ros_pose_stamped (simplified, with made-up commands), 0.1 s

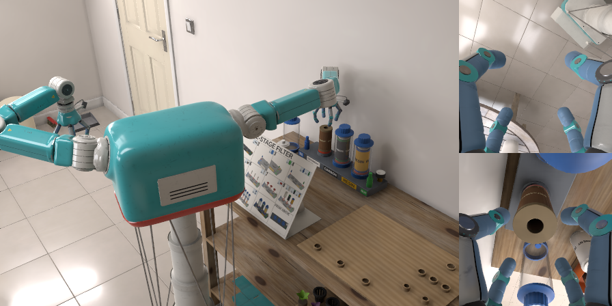R 284 -766 212, 0 0 -100, 26 97 0, 70, tips 0 -42 123, 41 0 123, 0 41 123, -41 0 123. L 355 294 346, 0 0 -100, -9 -100 0, 80, tips 0 46 123, 47 0 123, 0 -47 123, -46 0 123. Base. Camera -1408 338 1259, 80 -30 -52, -38 -92 -5
right_pose: {position: {x: 0.2839, y: -0.7664, z: 0.2119}, orientation: {x: 0.130, y: 0.992, z: 0.002, w: 0.002}}
right_gripper: {position: 0.0697}
right_thumb: {thumb_x: 0.0000, thumb_y: -0.0418, thumb_z: 0.1230}
right_index: {index_x: 0.0415, index_y: 0.0000, index_z: 0.1231}
right_middle: {middle_x: 0.0000, middle_y: 0.0413, middle_z: 0.1232}
right_ring: {ring_x: -0.0414, ring_y: 0.0000, ring_z: 0.1231}
left_pose: {position: {x: 0.3550, y: 0.2945, z: 0.3463}, orientation: {x: 0.999, y: -0.045, z: 0.002, w: 0.000}}
left_gripper: {position: 0.0797}
left_thumb: {thumb_x: 0.0000, thumb_y: 0.0463, thumb_z: 0.1229}
left_index: {index_x: 0.0466, index_y: 0.0000, index_z: 0.1230}
left_middle: {middle_x: 0.0000, middle_y: -0.0468, middle_z: 0.1228}
left_ring: {ring_x: -0.0460, ring_y: 0.0000, ring_z: 0.1227}
base: {forward: 0.0000, left: 0.0000, turn_left: 0.000}

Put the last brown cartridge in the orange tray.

right_pose: {position: {x: 0.2843, y: -0.7663, z: 0.2066}, orientation: {x: 0.130, y: 0.992, z: 0.001, w: 0.002}}
right_gripper: {position: 0.0701}
right_thumb: {thumb_x: 0.0000, thumb_y: -0.0413, thumb_z: 0.1229}
right_index: {index_x: 0.0411, index_y: 0.0000, index_z: 0.1228}
right_middle: {middle_x: 0.0000, middle_y: 0.0417, middle_z: 0.1232}
right_ring: {ring_x: -0.0417, ring_y: 0.0000, ring_z: 0.1231}
left_pose: {position: {x: 0.3550, y: 0.2944, z: 0.3463}, orientation: {x: 0.999, y: -0.045, z: 0.002, w: 0.000}}
left_thumb: {thumb_x: 0.0000, thumb_y: 0.0457, thumb_z: 0.1229}
left_index: {index_x: 0.0470, index_y: 0.0000, index_z: 0.1230}
left_middle: {middle_x: 0.0000, middle_y: -0.0471, middle_z: 0.1228}
left_ring: {ring_x: -0.0456, ring_y: 0.0000, ring_z: 0.1227}
